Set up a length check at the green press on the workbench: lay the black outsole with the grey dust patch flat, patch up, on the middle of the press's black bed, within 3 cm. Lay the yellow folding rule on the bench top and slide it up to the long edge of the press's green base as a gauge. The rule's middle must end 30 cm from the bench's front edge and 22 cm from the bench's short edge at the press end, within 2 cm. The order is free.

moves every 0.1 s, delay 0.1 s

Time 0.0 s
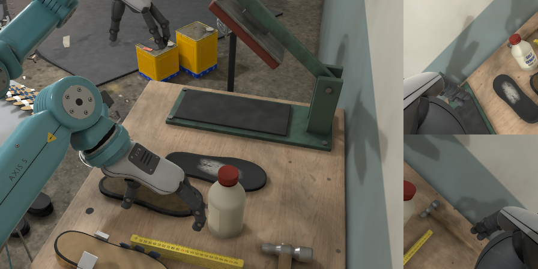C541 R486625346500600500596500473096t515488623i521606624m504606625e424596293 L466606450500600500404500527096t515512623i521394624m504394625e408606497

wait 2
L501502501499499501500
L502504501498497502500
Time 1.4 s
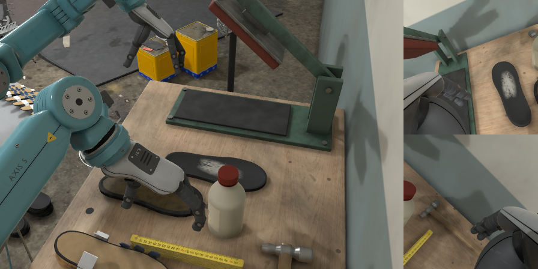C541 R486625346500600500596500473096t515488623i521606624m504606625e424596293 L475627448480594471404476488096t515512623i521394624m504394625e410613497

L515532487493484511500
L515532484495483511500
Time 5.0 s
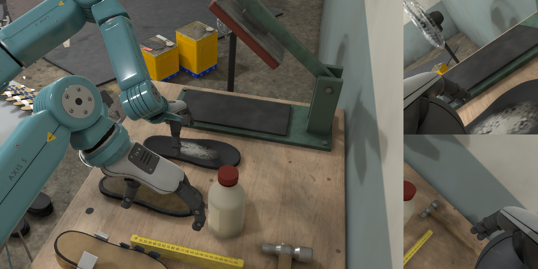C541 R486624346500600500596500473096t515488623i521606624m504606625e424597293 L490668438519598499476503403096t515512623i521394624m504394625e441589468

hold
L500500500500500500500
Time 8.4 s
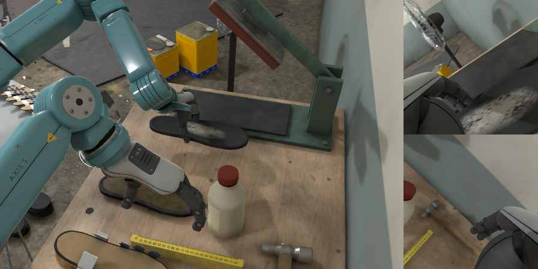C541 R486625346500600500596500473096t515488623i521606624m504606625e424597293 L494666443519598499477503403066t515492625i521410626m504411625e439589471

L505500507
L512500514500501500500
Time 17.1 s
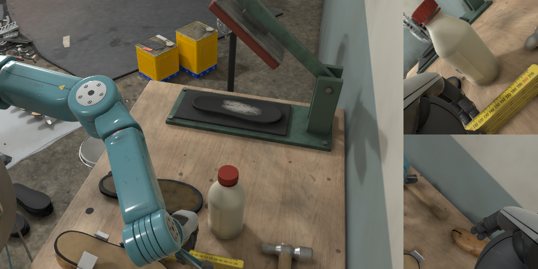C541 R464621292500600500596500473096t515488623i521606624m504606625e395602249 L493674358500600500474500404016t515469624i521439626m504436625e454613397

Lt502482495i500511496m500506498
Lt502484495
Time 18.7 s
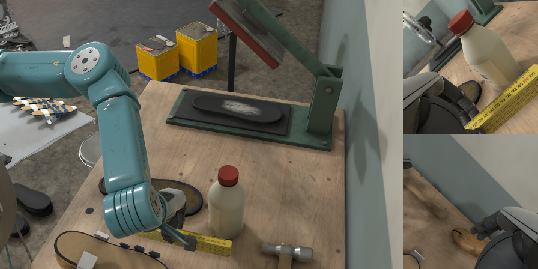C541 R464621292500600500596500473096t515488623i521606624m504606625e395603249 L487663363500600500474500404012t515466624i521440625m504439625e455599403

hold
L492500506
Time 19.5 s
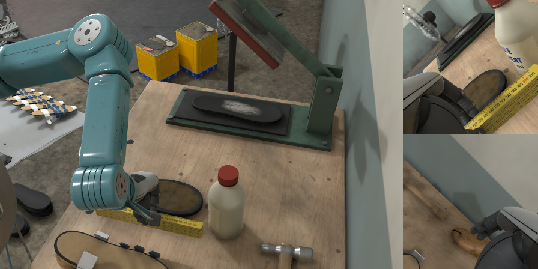C541 R464621292500600500596500473096t515488623i521606624m504606625e396603249 L472663378501600500473500404012t515466624i521440625m504439625e455588421

L507500552e496494547
L517500552e495500546
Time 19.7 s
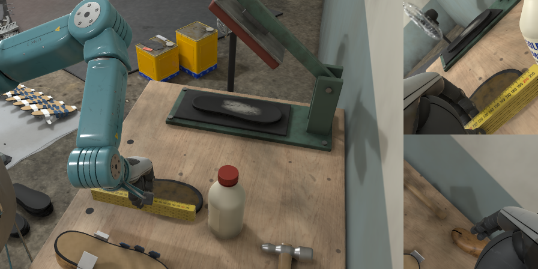C541 R464621292500600500596500473096t515488623i521606624m504606625e396603249 L471663389501600499474500404012t515466624i521440625m504439625e454586432

L520501551501499501500e493502544
L525501547e493507540
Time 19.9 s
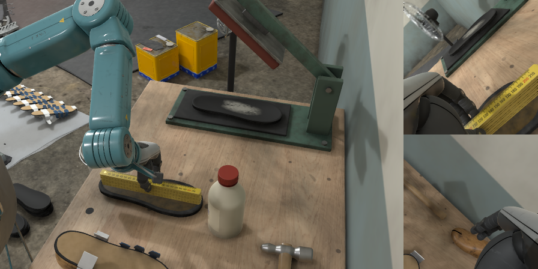C541 R464621292500600500596500473096t515488623i521606624m504606625e396603249 L474663397500600499474499404012t515466624i521440625m504439625e453587437

L531502543e494511534
L537504539e495510525
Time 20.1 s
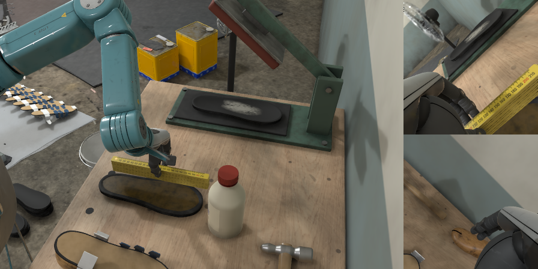C541 R464621292500600500596500473096t515488623i521606624m504606625e396603249 L481664410499600500474499403012t515466624i521440625m504439625e451589449

L540505536e497510517
L542505534e499510511
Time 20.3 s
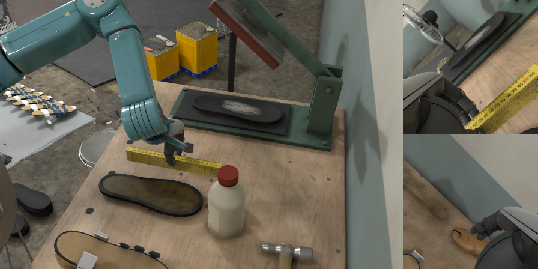C541 R464621292500600500596500473096t515488623i521606624m504606625e396603249 L489665418499600500475500403012t515466624i521440625m504439625e451592453

L543504533e500513510
L542504533e503516507
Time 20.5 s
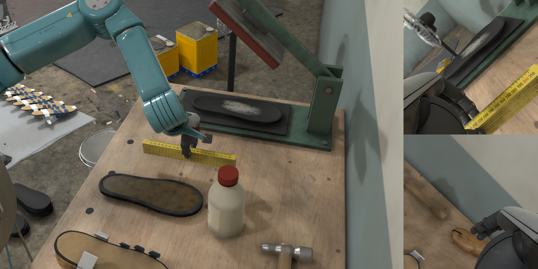C541 R464621292500600500596500473096t515488623i521606624m504606625e396603249 L496666424499600500475500403012t515466624i521440625m504439625e450593454

Re498497500 L542505532e505516503
L537510530e505517499
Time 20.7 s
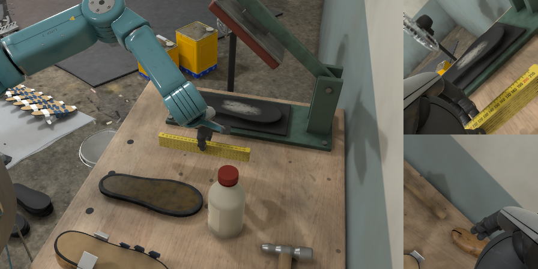C541 R464621292500600500596500473096t515488623i521606624m504606625e396603249 L508667433499600500475500403012t515466624i521440625m504439625e452598456

L530513525m500505498
L519516516
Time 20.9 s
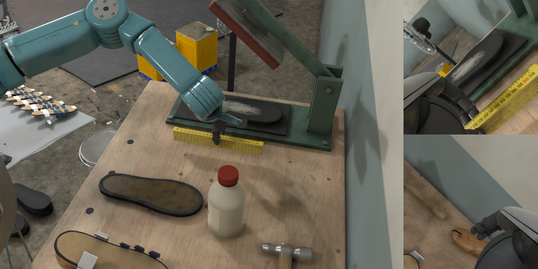C541 R464621292500600500596500473096t515488623i521606624m504606625e395602249 L515669439499600500475500403012t515466624i521440625m504439625e453601455

L510516507e503516500
L504510502e501512502
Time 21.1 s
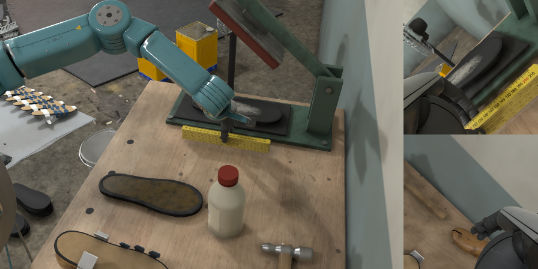C541 R464621292500600500596500473096t515488623i521606624m504606625e395602249 L518672442499600500475500403012t515466624i521440625m504439625e453603455

L501503501500499499500
hold
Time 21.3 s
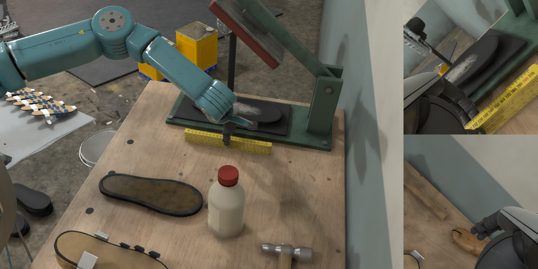C541 R464621292500600500596500473096t515488623i521606624m504606625e395602249 L519675443499600500475500403012t515466624i521440625m504439625e453606455

hold
hold
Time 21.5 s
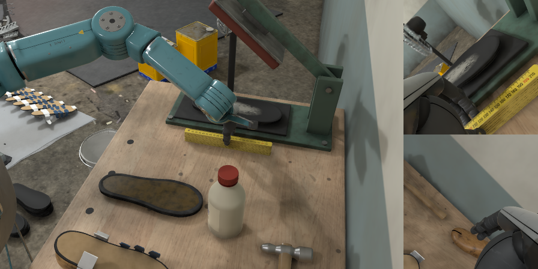C541 R464621292500600500596500473096t515488623i521606624m504606625e395602249 L519675443500600500475500403012t515466624i521440625m504439625e453606455

hold
L501501505
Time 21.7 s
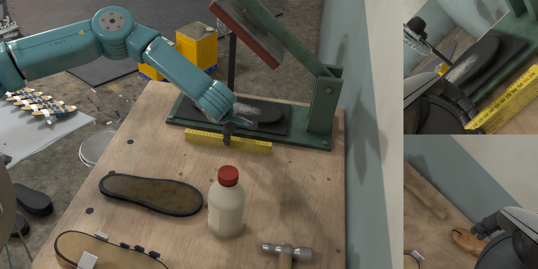C541 R464621292500600500596500473096t515488623i521606624m504606625e395602249 L519675443500600500475500403012t515466624i521440625m504439625e453606455

L503501510
L504502514
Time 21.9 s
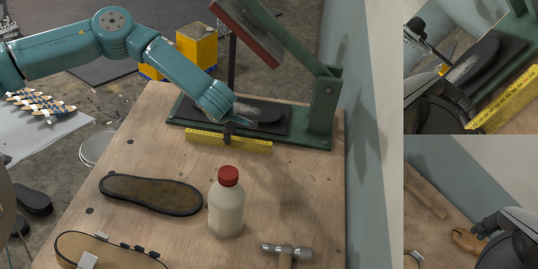C541 R464621292500600500596500473096t515488623i521606624m504606625e395602249 L520675445500600500475500403012t515466624i521440625m504439624e453606456

L504501515
L503501514500501500500
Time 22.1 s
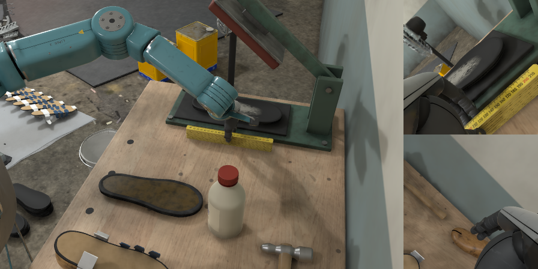C541 R464621292500600500596500473096t515488623i521606624m504606625e395602249 L521675447500600500475500403012t515466624i521440625m504439624e453606456

L503501512
L502501510
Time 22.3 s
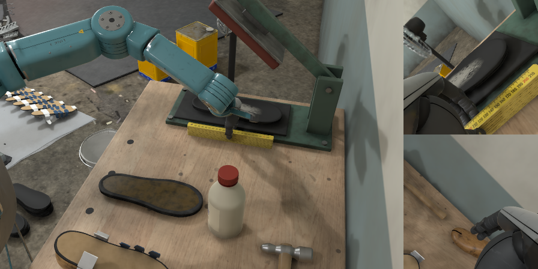C541 R464621292500600500596500473096t515488623i521606624m504606625e395602249 L521675450500600500474500403012t515466624i521440625m504439624e452607458

L502501507
L501501504
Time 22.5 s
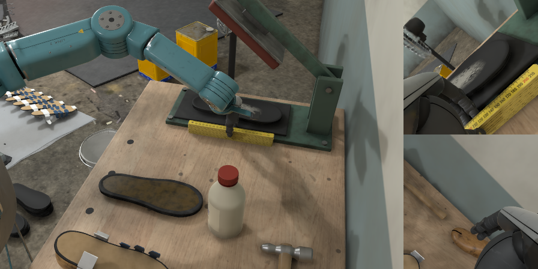C541 R464621292500600500596500473096t515488623i521606624m504606625e395602249 L522675452500600500474500403012t515467624i521440625m504439624e452607459

hold
hold
Lt501488496i499508497m501503498
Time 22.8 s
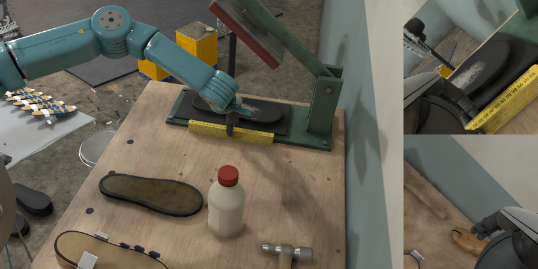C541 R464621292500600500596500473096t515488623i521606624m504606625e395602249 L522675452500600500474500403012t515467624i521440625m504439624e452607459

Lt500496499i500503499m500501499
Lt500501500i500499500m500499500
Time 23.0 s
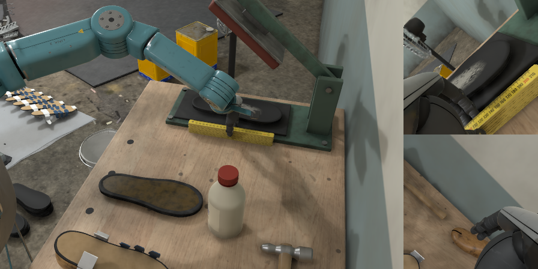C541 R464621292500600500596500473096t515488623i521606624m504606625e395602249 L522675452500600500474500403013t515468624i521440625m504439624e452607459

Lt500501500i500498500m500498500
Lt500501500i500498500m500498501
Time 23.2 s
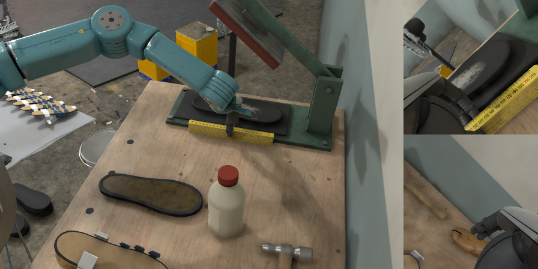C541 R464621292500600500596500473096t515488623i521606624m504606625e395602249 L522675452500600500474500403015t515469624i521439625m504439624e452607459

Lt500501500i500497500m500497500
hold
hold
